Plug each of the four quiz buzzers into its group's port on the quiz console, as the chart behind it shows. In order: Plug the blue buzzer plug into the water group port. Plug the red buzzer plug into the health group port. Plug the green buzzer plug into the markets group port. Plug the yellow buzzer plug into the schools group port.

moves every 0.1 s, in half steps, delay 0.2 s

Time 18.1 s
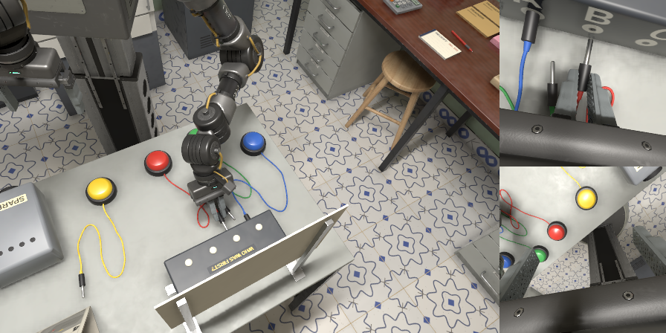C559 R417640361500600500400500500110e363549340 L499730347523588459413500451012e510673443

L511500480
L514498475
L515500473
L515500469
L520498464498500500500
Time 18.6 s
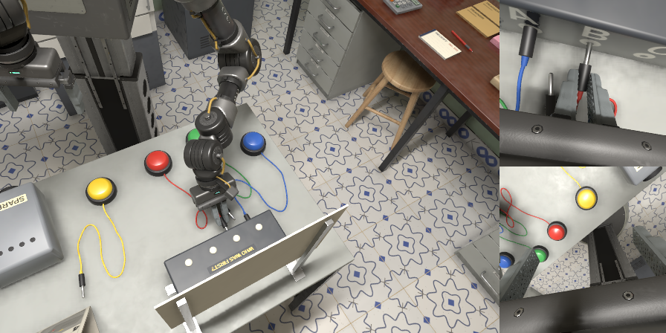C559 R417640361500600500400500499110e363549340 L502730343524588459413500451012e508675441

L523498459
L518500466
hold
L509500484
L503500495
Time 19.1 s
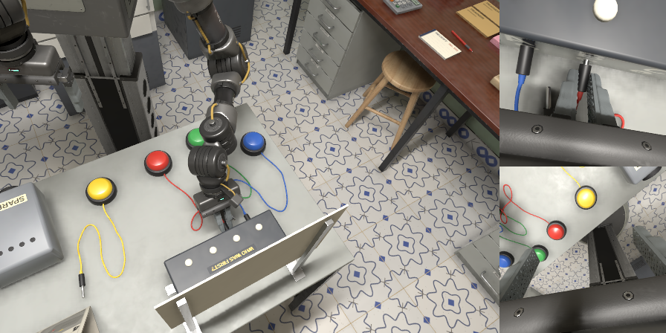C559 R416640362500600500400500499110e363549340 L504730339523589460413500451012e502678437

L498500502
L497500505
hold
hold
hold
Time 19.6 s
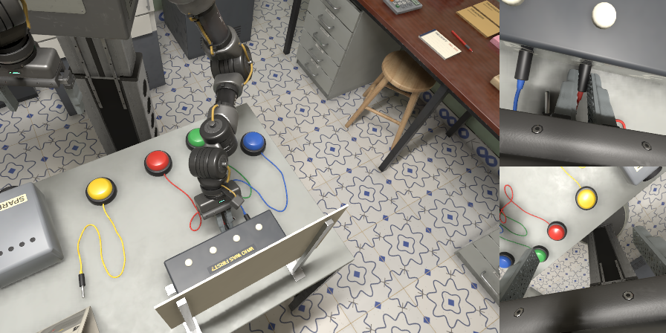C559 R417640361500600500400500500110e363549340 L504730338523588459413500451012e504677437

L496500501500500500514
L498500500500500500524
hold
hold
hold
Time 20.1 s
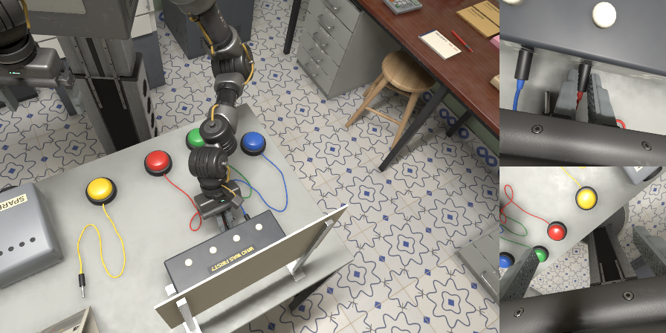C559 R417640361500600500400500500110e363549340 L504730338523588459413500451012e504677437

L498496500
L496480511
L490464526500496500500
L485458552500490500500e545474533
L480468571500484500500
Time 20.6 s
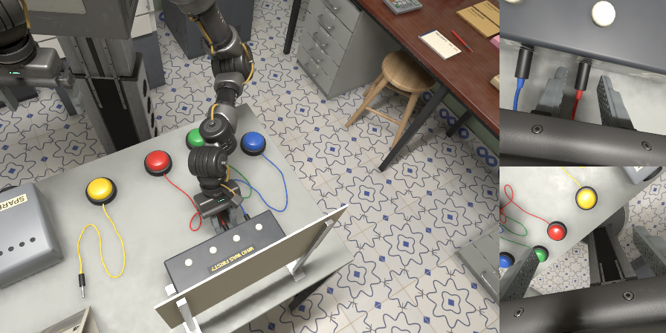C559 R417640361500600500400500500110e363549340 L504729339523588459413500451036e504677438

L485486572500484500500
L489504561500486502500
L490514548500490502500
L488518545502490500500
L494522544502490500500
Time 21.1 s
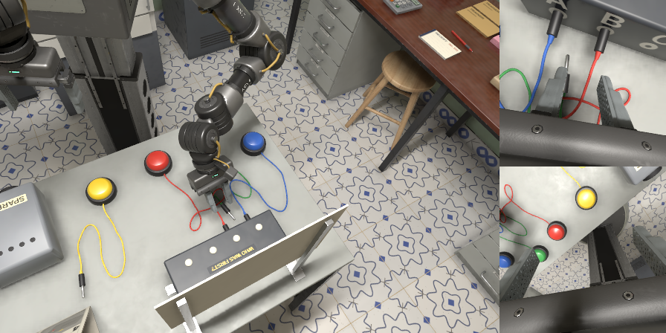C559 R417640362500600500400500500110e363549340 L500723353527588461418500442036e526664439

L498520535502492500500e539460426
L496514523
hold
hold
hold
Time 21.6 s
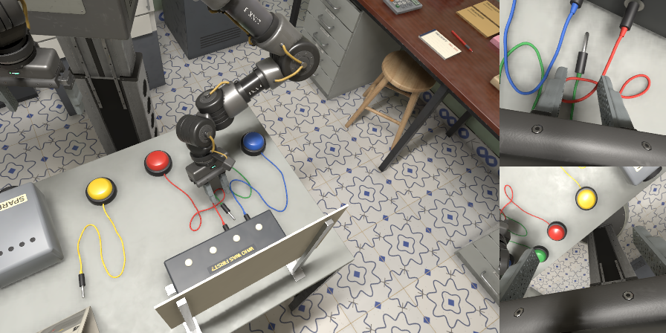C559 R417640361500600500400500500110e363549340 L499728361530588464423500437036e541652421

hold
hold
L504516491500500500486
L511532484
L515544481500498498500
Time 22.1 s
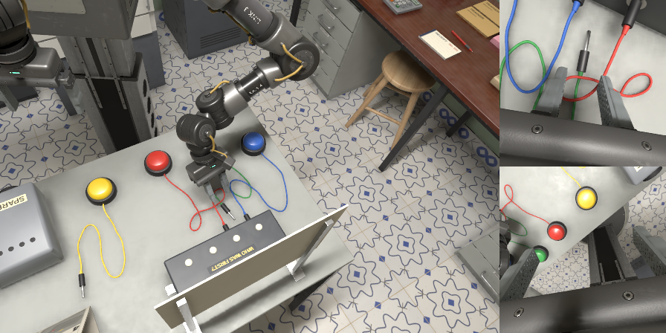C559 R417640361500600500400500499110e363549340 L499728362529588464422500437036e540652422

L517540481
L513534483
L510526488
L505516493
hold
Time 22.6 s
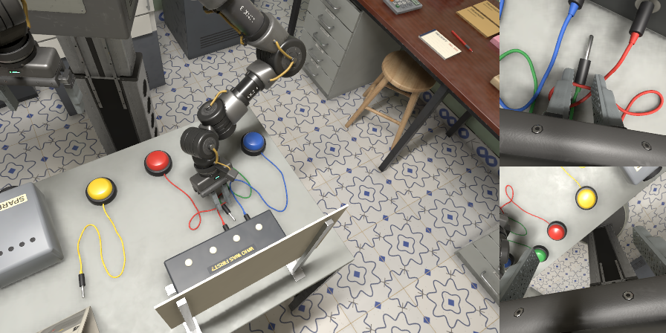C559 R417640362500600500400500500110e363549340 L502736358531588464423501436022e533659430

L502508500500500500490
L504508499500500500490
L502508500500500500490
L502506502500500500492
L502506502500500500492
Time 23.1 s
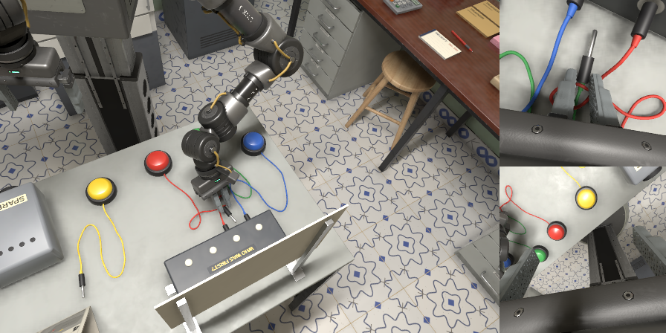C559 R417640362500600500400500500110e363549340 L502738357530588463423500436015e532660431

L502506502502500500493
L502502502502500500494
L502488500502500500494
L502466498
L503438493500502500500
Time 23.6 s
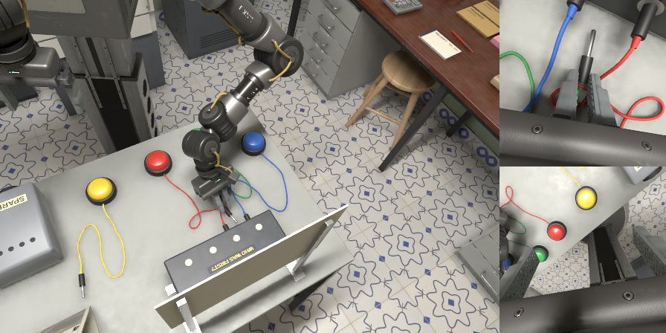C559 R417640362500600500400500500110e363549340 L503738357530588463423500436012e533660431

L499420486500506500500
L482434467500508500500
L460460446500510500500
L433484433500512500500
L414494430500514500500
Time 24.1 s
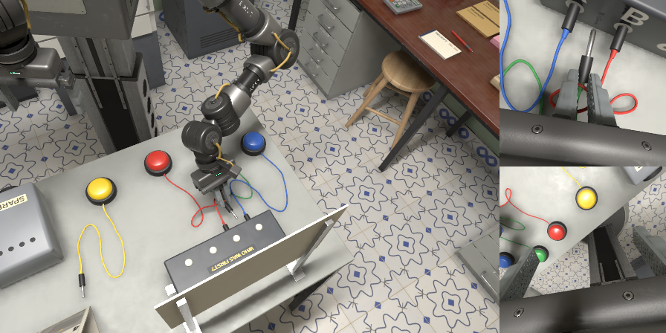C559 R417640362500600500400500499110e363549340 L502725354529588463421500439012e529662438

L407502434500512500500
L405506438498512500500
L409518447498512502500
L421526457500510502500
L439534468500508502500
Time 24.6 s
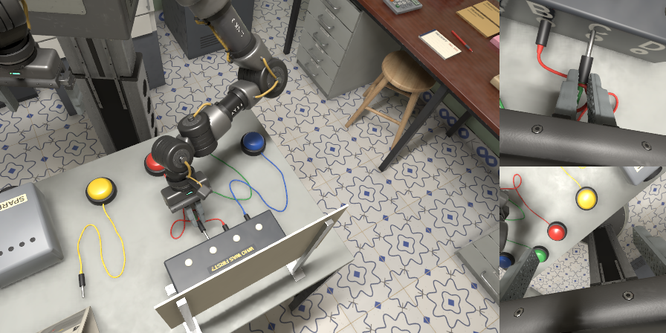C559 R417640361500600500400500500110e363549340 L483723338526588460416501446012e522668417

L462532478
L479520487
hold
hold
L494500499
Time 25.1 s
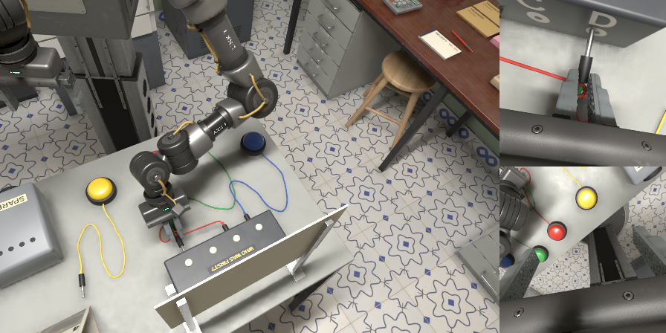C559 R417640362500600500400500499110e363549340 L472730331524588459413501451012e516671404

hold
L503498508
L515492526
L530488543
L544486553
